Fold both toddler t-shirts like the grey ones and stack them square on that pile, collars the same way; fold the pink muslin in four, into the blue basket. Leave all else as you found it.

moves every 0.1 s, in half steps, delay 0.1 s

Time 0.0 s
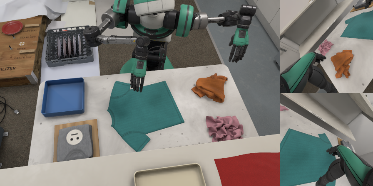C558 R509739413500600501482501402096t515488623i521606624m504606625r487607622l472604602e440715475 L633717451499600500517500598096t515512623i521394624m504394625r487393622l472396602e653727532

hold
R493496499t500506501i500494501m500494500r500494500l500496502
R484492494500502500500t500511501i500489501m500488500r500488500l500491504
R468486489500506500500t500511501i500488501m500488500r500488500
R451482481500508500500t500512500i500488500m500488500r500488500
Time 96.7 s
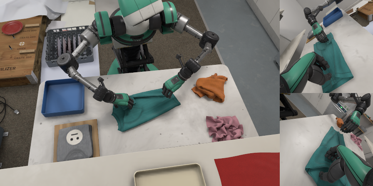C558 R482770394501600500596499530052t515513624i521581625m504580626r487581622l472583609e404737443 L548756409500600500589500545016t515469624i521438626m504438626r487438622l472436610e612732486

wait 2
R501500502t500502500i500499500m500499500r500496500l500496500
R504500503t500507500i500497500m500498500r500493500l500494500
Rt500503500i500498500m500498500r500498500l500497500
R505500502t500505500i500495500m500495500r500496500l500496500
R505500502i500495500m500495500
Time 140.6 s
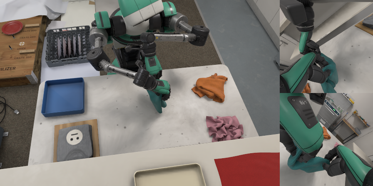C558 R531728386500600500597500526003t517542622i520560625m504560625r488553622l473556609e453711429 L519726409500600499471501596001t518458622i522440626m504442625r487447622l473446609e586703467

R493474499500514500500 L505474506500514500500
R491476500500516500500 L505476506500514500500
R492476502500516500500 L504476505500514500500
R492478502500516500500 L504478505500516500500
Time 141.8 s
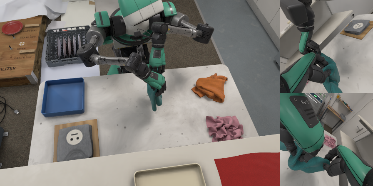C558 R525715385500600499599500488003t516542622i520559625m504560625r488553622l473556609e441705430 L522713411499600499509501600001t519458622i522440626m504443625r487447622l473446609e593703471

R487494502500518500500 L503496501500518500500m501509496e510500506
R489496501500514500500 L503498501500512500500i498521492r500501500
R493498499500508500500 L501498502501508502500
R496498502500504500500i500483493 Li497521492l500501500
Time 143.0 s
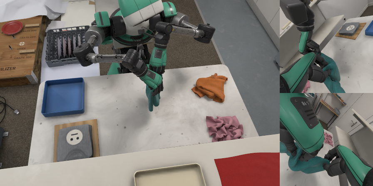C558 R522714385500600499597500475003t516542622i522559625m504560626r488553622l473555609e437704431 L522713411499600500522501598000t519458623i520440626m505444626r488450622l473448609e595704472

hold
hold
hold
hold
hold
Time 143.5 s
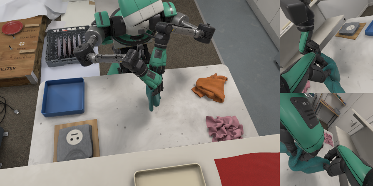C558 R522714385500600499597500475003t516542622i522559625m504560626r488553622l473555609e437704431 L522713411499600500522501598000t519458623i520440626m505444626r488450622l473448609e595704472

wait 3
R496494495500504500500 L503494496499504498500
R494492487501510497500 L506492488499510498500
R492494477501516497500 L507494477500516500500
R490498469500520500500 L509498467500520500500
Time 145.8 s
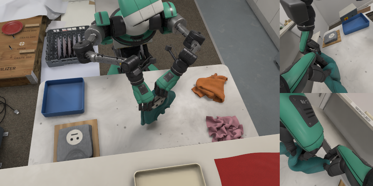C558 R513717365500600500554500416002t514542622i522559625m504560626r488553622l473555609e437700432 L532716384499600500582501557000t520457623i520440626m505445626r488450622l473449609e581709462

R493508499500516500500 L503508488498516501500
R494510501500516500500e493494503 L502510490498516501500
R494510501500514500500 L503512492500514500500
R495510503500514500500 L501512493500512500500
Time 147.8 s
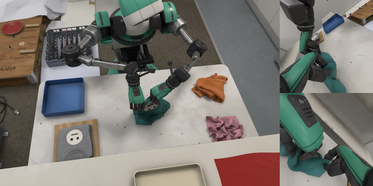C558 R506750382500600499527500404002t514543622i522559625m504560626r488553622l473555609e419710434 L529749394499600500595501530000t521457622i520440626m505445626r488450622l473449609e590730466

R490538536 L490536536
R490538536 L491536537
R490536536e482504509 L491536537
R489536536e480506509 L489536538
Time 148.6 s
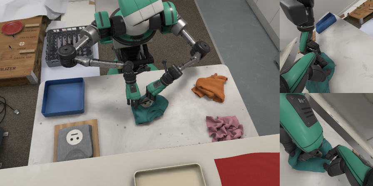C558 R501765396500600500527500404002t514543622i522559625m504560626r488553622l473555609e411715437 L525764409499600499595501530000t521457622i520440626m505445626r488450622l473449609e599741474

R497506508 L499506507e504502503
hold
hold
hold
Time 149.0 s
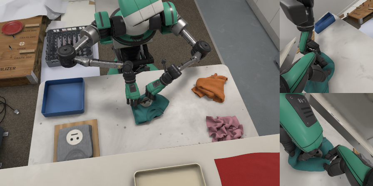C558 R501767398499600500527500404002t514543622i522559625m504560626r488553622l473555609e410716438 L524765410499600500595501530000t521457622i520440626m505445626r488450622l473449609e600741476

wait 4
R499498503 L503498501
R499498507t504518492i499488495m500492497r500503500l499503500 L505498502t498481490i500517493m499505496r499497500l499497501
R499500507t502500499i499499499m500501499r500508500l499510500 L506500504t496499498i501504497m499495499r499489500l498490501
R499500507t501483502i499511500m500510499r500512500l499516500 L506500504t494517502i501491499m500489499r499477501l499482501
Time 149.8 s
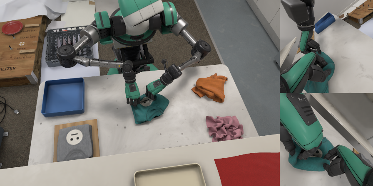C558 R501766399499600500527500404003t514542622i522559625m504561626r488555622l472556609e409716438 L525765410499600500595501530000t521457622i520440626m504444625r487448622l472447609e601741476

R497500508t501479502i499513500m500512499r500516500l500512500 L508500503t494522502i501488499m500488500r501483500l501481500
R497498508t501478502i500514500m500511500l501509500 L508498503t495523502i500486500m500486500r501491499
R499498507t500489501i500506500m500505500r500508500l501506500 L505498502t499511501i500493500m500492501r501496499l501493499
R499500507t500497500m500501500 L505498502t500503500i500498500
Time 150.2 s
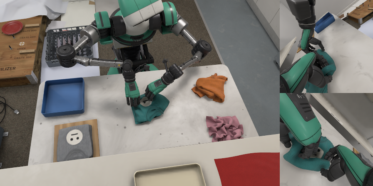C558 R500766400499600500527500404037t515521624i521573625m504573625r488571622l472571610e409716438 L527765411499600500595501530035t515479624i521427625m504429625r488430622l472427610e602741477

R498500505t500501500 L505500502i500501500
R498500505t500502500 L505500502
R498498505 L504498503t500499500i500501500
hold
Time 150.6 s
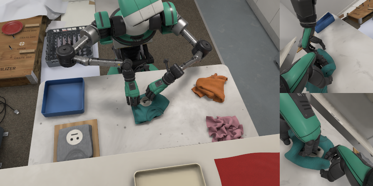C558 R500767401499600500527500404037t515521624i521573625m504573625r488573622l473575610e408716438 L528765411499600500595501530037t515479624i521427625m504427626r488427622l472425609e602741477

hold
L500500500
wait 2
R500494500 L500494500
R500488500 L500488500
R500480500499500498500 L501478502
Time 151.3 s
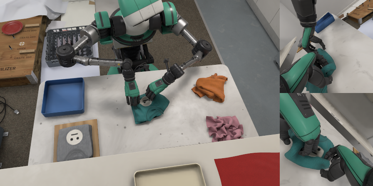C558 R500766401499600500527500404037t515521624i521573625m504573625r488573622l473575610e408716438 L528765411499600500595501530036t515479624i521428625m504427626r488427622l472425609e602741477

R498472501 L503472501500498500500
R496468502 L503468501500496500500
R496468502e495484504 L504468500502496499500
R496470502e495486504 L505470502502494499500
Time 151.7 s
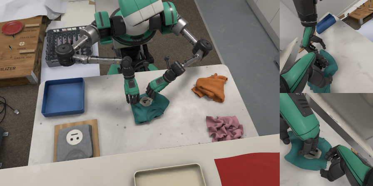C558 R500761401500600499527499404037t515521624i521573625m504573625r488573622l473575610e408715439 L528759411499600500595501531036t515479624i521428625m504427626r488427622l472425609e602739477

R496472500500498500500e494490505 L507474501500492500500
R493476499502494499500e493490508 L512478503500488500500
R490478498500492500500e489492510 L518480505500482500500
R487480500500492500500e485496511 L524482504500480500500
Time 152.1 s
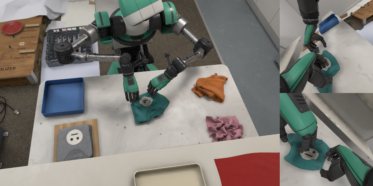C558 R499755401501600500529500404037t515521624i521573625m504573625r488573622l473575610e406712440 L530754411499600501593500537036t515479624i521428625m504427626r488427622l472425609e603737477

R482480500500492500500e480500514 L529482506500480500500
R477480498500492500500 L537482509500480500500
R474482497500492500500 L543484511499480498500
R472484498500490500500 L550488512499480498500
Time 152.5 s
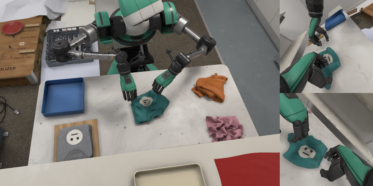C558 R495751401501600500534500406037t515521624i521573625m504573625r488573622l473575610e402711443 L536750413499600500586501551036t515479624i521428625m504427626r488427622l472425609e608735482

R470484497500490500500 L554488512502480499500e531488538
R465486497500492500500 L557490513503480501500e530486541
R464490495500492500500 L560490514500480500500
R465492497500492500500 L560494514500482500500
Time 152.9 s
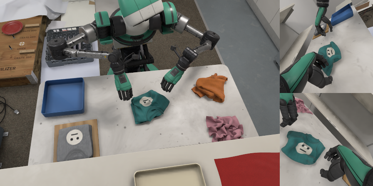C558 R488748400501600500541500409037t515521624i521573625m504573625r488573622l473575610e397712448 L548747416499600500577500564036t515479624i521428625m504427626r488427622l472425609e615733490

R468496498500494500500 L554496512500484500500
R476498496500496500500 L542498509500488500500
R483498497500496500500 L528498507
L512500503502498499500
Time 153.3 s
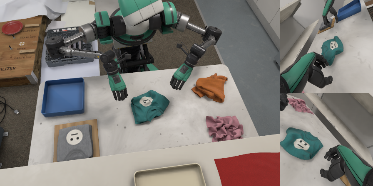C558 R482747399501600500545499411037t515521624i521573625m504573625r488573622l473575610e392714452 L559746418499600500569501573036t515479624i521428625m504427626r488427622l472425609e620732499

hold
hold
B496500498
L501498502 B483501494
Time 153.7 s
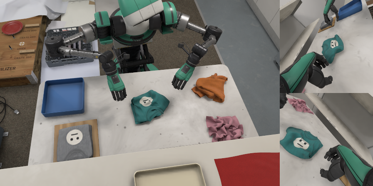C558 R481746398501600500546499411037t515521624i521573625m504573625r488573622l473575610e391714453 L561746419499600500568500573036t515479624i521428625m504427626r488427622l472425609e620732500

B468503489
B457504486
B455505485
B461504487
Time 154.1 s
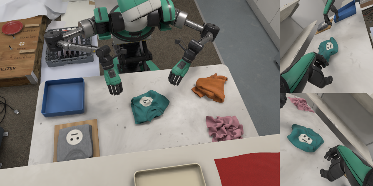C558 R474746411501600500543499410037t515521624i521573625m504573625r488573622l473575610e386714468 L555746429499600501570500571036t515479624i521428625m504427626r488427622l472425609e617732508

B474502491
hold
hold
hold
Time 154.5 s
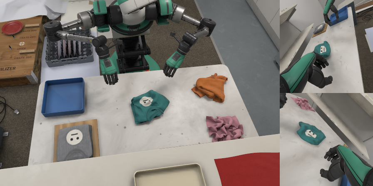C558 R469746424501600499541499409037t515521624i521573625m504573625r488573622l473575610e383714483 L550746439500600500572500569036t515479624i521428625m504427626r488427622l472425609e614732516

hold
hold
hold
L499502498
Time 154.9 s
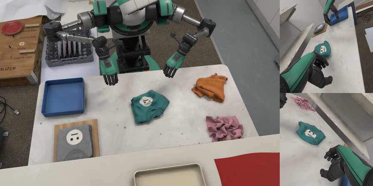C558 R469746423501600499541499409037t515521624i521573625m504573625r488573622l473575610e383714483 L550746439500600500572500569036t515479624i521428625m504427626r488427622l472425609e614732516

hold
hold
hold
R509498491t500495500i500505500m500505500r500505500l500505500 L498500492500498500500t500504500i500496500m500496500r500496500l500496500
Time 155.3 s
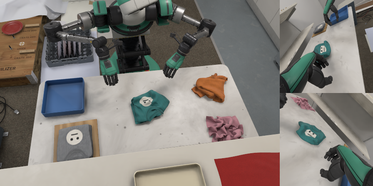C558 R469747423501600500541499409037t515521624i521573625m504573625r488573622l473575610e383714482 L550746438500600501572500569036t515479624i521428625m504427626r488427622l472425609e614732516

R518500478t500494500m500506500r500506500l500506500 L498500481500496500500t500505500r500495500l500495500
R532502460500498500500 L496500469500494500500t500504500i500496500
R542500449497498499500 L495500461500492500500
R551500440497498499500 L493502452500490500500
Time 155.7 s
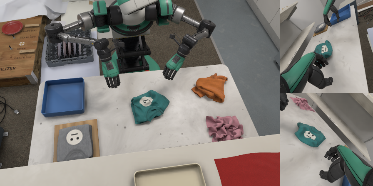C558 R473747418501600500541499409047t515516624i521577625m504578625r487578622l473580610e386714478 L550746435499600501570500571044t515483624i521424625m504424626r488423622l472421609e612732513

R555502434497498499500 L493502448497488499500
R555504434497498499500e558490455 L493504448497486499500
R552504438496498497500 L491504449500486500500
R550502441495498498500 L493504452500488500500
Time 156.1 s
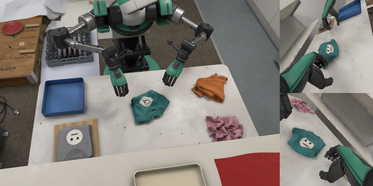C558 R484748404501600499543499410048t515515624i521578625m504579625r487579622l473581610e399712467 L548747424500600501564500577044t515483624i521423625m504423626r488423622l472421609e607732506

R547504445495498498500 L492506455497488499500
R544506448 L493508457497488499500
R542506449497498499500 L494506459498488501500
R539508453496498497500 L495506462498486501500
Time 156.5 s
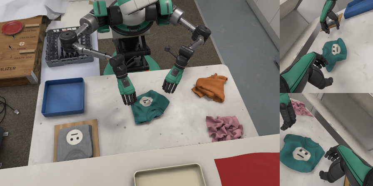C558 R495749392502600497544496410048t515515624i521578625m504579625r487579622l473581610e411712461 L547749413500600501557500582044t515483624i521423625m504423626r488423622l472421609e602732499

R535508457495498498500e543500484 L494508465499486498500e483492484
R532510460e542500487 L494510468499488498500e483492484
R529510464497498499500e541502489 L494510469497488499500
R527510467497496499500 L493512472498488501500
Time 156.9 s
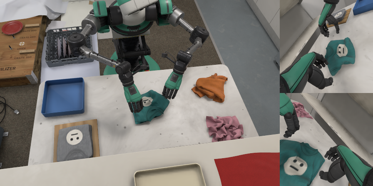C558 R503751383503600495546495411048t515515624i521578625m504579625r487579622l473581610e422713457 L546751405500600501548499588044t515483624i521423625m504423626r488423622l472421609e598731495

R524510471495496498500 L493510477498488501500
R519512475 L494514478499488498500
R516512477496498497500 L495514480499488498500
R513514481 L494512483500488500500
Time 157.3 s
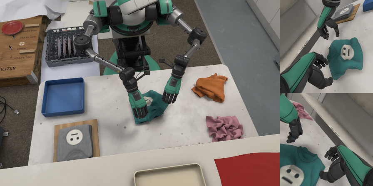C558 R509754376503600494548493412048t515515624i521578625m504579625r487579622l473581610e430715455 L545754400500600500540500592044t515483624i521423625m504423626r488423622l472421609e594731492

R511514486497498499500 L496514486500490500500
R508518489 L496518486498492501500
R506522490497500499500 L497524488
R505526491 L497526493500496500500
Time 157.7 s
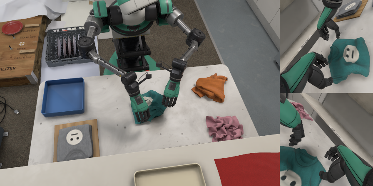C558 R511757373504600492549491413048t515515624i521578625m504579625r487579622l473581610e434717454 L544757396500600500533500594044t515483624i521423625m504423626r488423622l472421609e592732490

R504524494497500499500 L497524495
R503518496 L498518496
R500510500 L497510499
R501504502 L498504501500498500500
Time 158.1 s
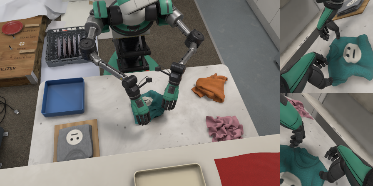C558 R512762371505599491549490413048t515515624i521578625m504579625r487579622l473581610e435720454 L543762394500600500531500595044t515483624i521423625m504423626r488423622l472421609e591734490

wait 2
L500498500
hold
R498502501 L498500501
R498506501 L498504501
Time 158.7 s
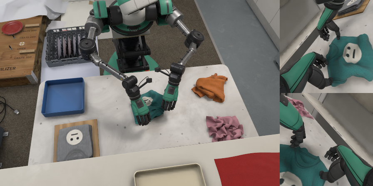C558 R512763371505599491549490413048t515515624i521578625m504579625r487579622l473581610e435720454 L543763394500600500530500595044t515483624i521423625m504423626r488423622l472421609e590734490

R499512503 L496510502
R500516504 L496512502
R498520505 L496514500
R497520504499502498500 L496514500
